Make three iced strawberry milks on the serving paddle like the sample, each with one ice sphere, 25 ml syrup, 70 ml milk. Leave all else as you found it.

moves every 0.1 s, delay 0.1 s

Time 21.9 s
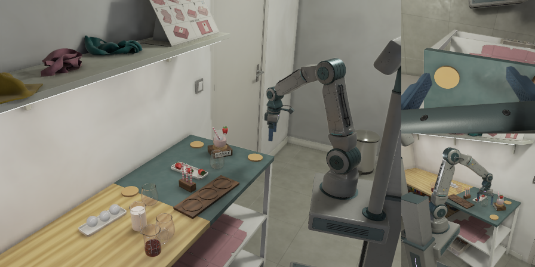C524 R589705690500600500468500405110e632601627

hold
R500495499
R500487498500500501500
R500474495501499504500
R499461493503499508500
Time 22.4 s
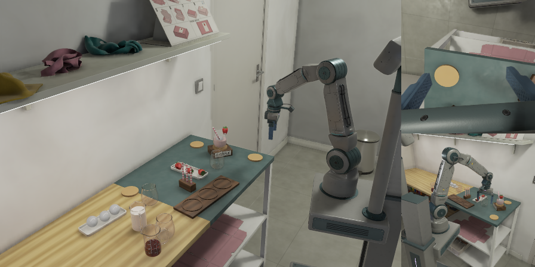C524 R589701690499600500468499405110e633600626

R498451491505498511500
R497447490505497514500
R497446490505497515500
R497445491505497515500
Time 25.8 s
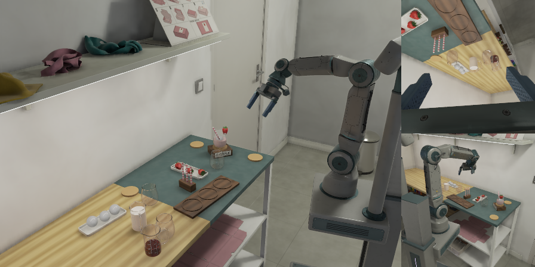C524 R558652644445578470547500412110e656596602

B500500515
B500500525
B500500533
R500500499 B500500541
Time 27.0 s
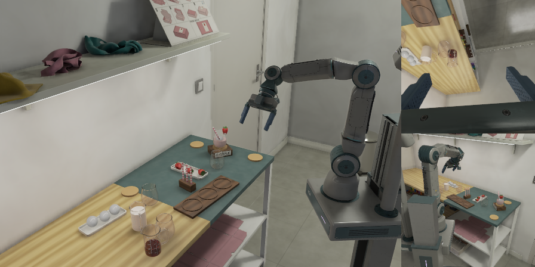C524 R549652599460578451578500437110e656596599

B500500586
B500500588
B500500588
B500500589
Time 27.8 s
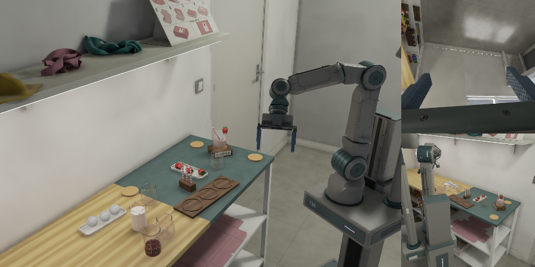C524 R564652544488578438598500481110e658596595

B500500577
B500500572
B500500566
B500500561
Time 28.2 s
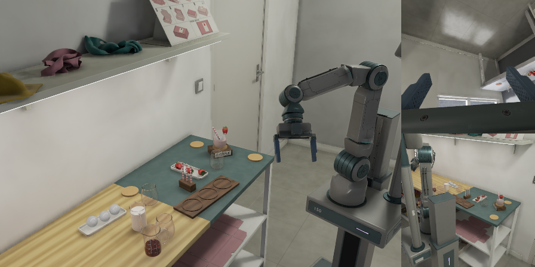C524 R578652523502578437600500503110e659596593

B500500554
R499500500 B500500547
B500500539
B500500532
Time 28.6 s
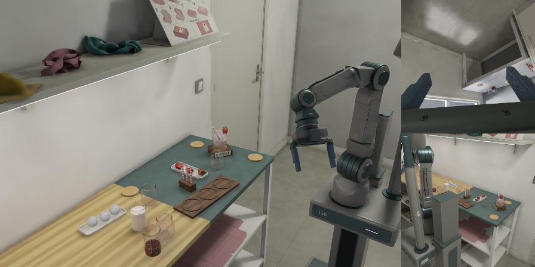C524 R591652511511578438598500518110e660596593

B500500525
R500499501 B500500516
R499500501 B500500508
R499500501 B506500502
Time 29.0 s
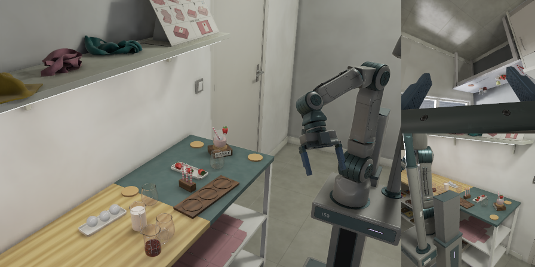C524 R596652507515578439597500525110e660596592

B520500500
B536500499
B546500499
B546500500
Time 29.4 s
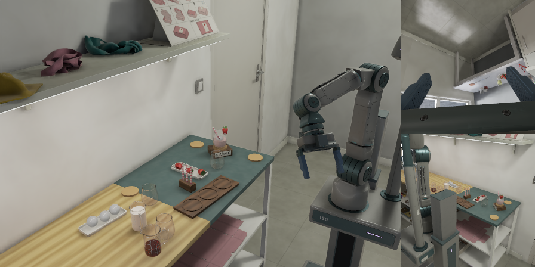C524 R591652499515578439597500525110e656596586

B537500500
B520500500
B506500498
B501500493
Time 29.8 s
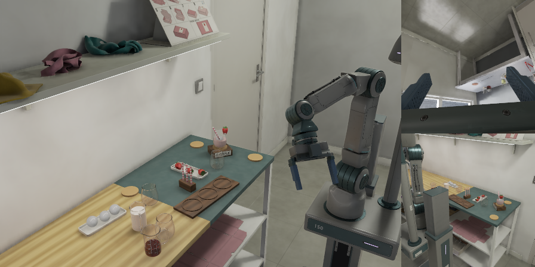C524 R583652487516578439597500525110e648596573

B503500485
B507500477
B510500469
R499500501 B512500463
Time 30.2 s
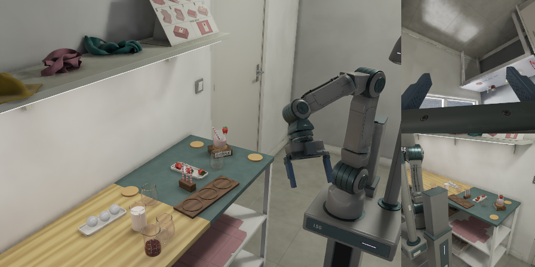C524 R579652489513578439598500520110e647596572

B514499457
B516499451
B518499446
B519499441
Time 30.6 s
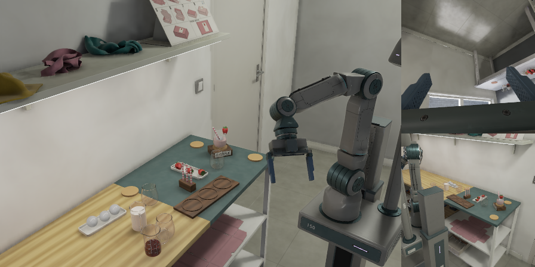C524 R564652495505578437600500507110e642596568

B521499435
B523498430
R499500501 B525498426
B525498422
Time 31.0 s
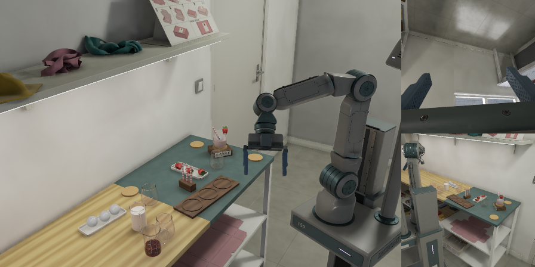C524 R543652506493578438599500488110e635596564

B526498420
B527498416
B528498415
B529497413
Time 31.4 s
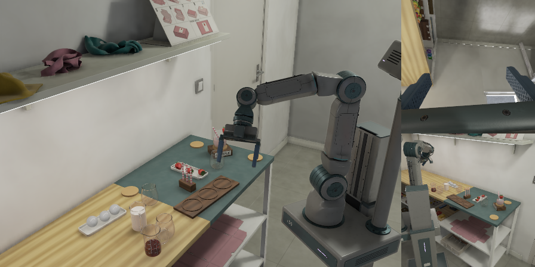C524 R522652526478578441594500465110e624596560

B529497412
B529497412
B529497414
B528497414
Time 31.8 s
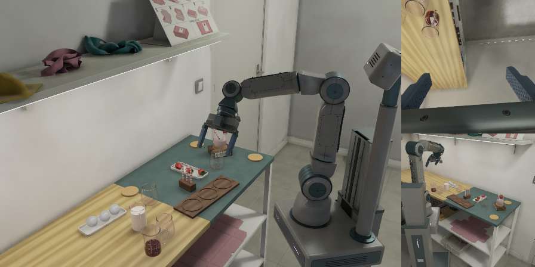C524 R504652551464578449582500443110e612596558

B528497415
B527497417
B527497420
B525498423
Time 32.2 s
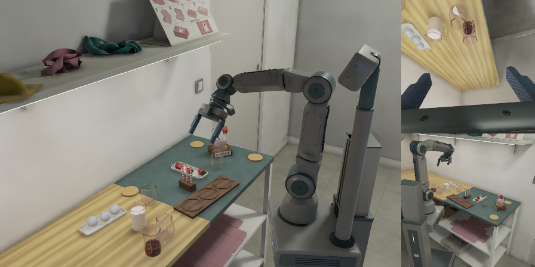C524 R494652580452578459565500424110e600596560

B524498427
B523498431
B522498434
B520498439
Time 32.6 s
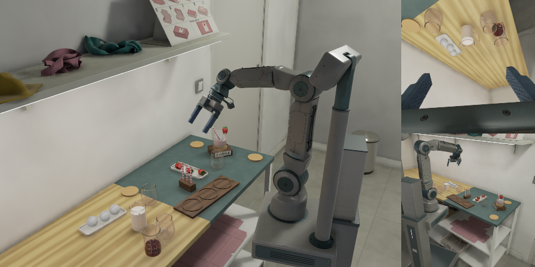C524 R491652606445578470548500412110e590596564

B518498445
R500499499 B516498450
B514498457
B512499463
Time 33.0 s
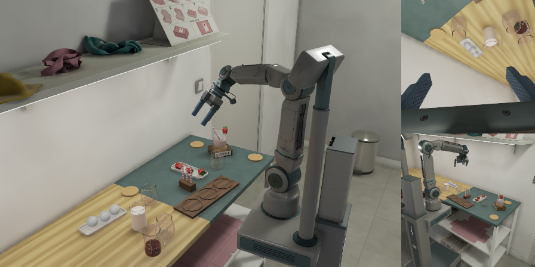C524 R492652625441578479533500406110e583596568

B510499470
B507499475
B505499481
B503499488
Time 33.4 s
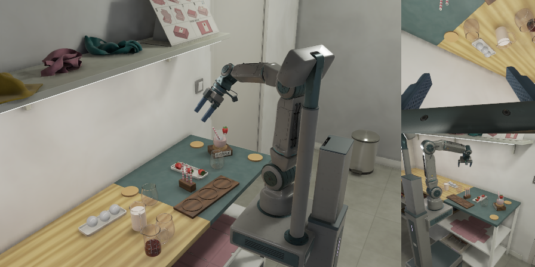C524 R494652635439578484526500403110e580596571

R500500499
hold
hold
hold
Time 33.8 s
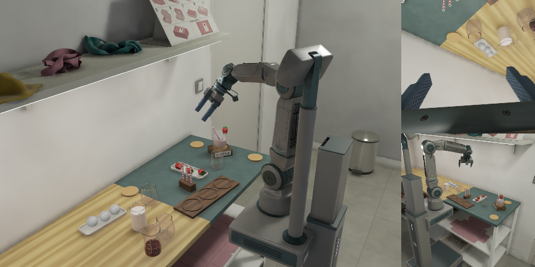C524 R494652636439578485524500403110e579596571

hold
R493506500 B500500500
R485514501
R473525502500499498500
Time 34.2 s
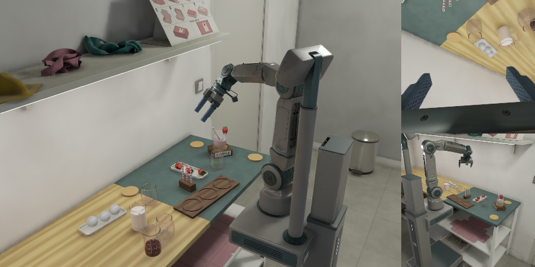C524 R493653636439578485524500403110e579596572

R464533502501498496500
R459538502501497495500
R459540503502497494500
R459540503502497494500
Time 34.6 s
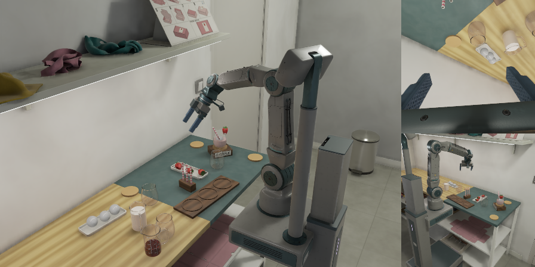C524 R478667636444581484527499404110e570596580

R459539503502497494500
R458539502502497494500
R459539503502497493500
R459539503503497493500
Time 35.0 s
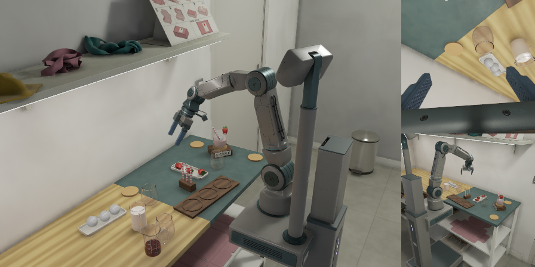C524 R461684636453587484532500405110e555600592

R459540503503497494500
R459540502502497494500
R459539503502497494500
R458539503503497494500
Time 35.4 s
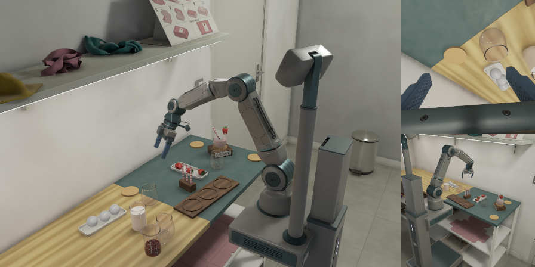C524 R444701637462591485536499407110e536608602

R459539503503497494500
R459539503503497494500
R459539503503497494500
R459538503503497495500
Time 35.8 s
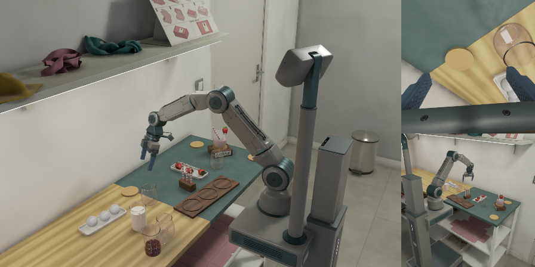C524 R426717638472595487541500409110e517622607

R462536503502498496500
R470528502
R479519501
R489508501
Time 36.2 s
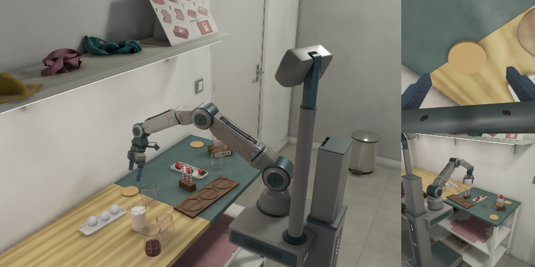C524 R412731638477597489543500410110e501640609

hold
hold
hold
R499505499500499500494
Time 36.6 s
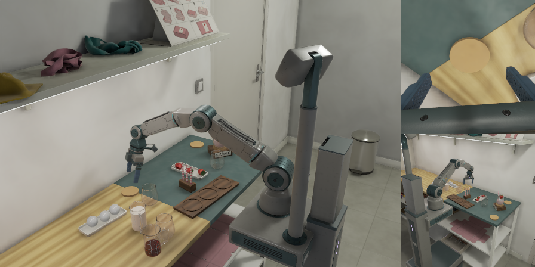C524 R410732638477597489543500410110e499644609

R497512498
R495524496
R493532494
R492533494
